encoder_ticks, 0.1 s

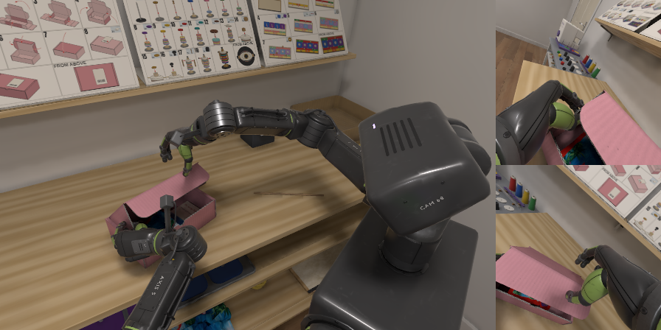R joints 99 24 -76 92 55 -86 69, 589 -48 988, 20 7 -98, 98 -5 19, 60, tips 15 9 124, 23 84 126, 6 85 125, -10 40 66, -21 40 59. L joints 59 29 -69 108 -6 -91 153, 611 115 868, 84 -36 -40, -39 -92 0, 0, tips 16 -38 124, 24 -53 126, 6 -52 124, -10 -43 56, -22 -42 51. Torso joints 263. Base. Camera 27 387 1466, 49 -66 -57, -79 -61 2
3171,2316,1182,3094,2668,1065,2837,60,15,9,124,23,84,126,6,85,125,-10,40,66,-21,40,59,2719,2381,1266,3279,1984,1008,3788,0,16,-38,124,24,-53,126,6,-52,124,-10,-43,56,-22,-42,51,263,0,0,2048

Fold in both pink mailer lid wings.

3181,2250,1162,3012,2693,1039,2812,60,15,9,124,23,85,126,6,85,125,-10,40,65,-22,39,59,2718,2384,1265,3279,1985,1011,3787,0,17,-51,120,20,-37,119,6,-52,124,-10,-43,55,-22,-42,51,262,0,0,2048
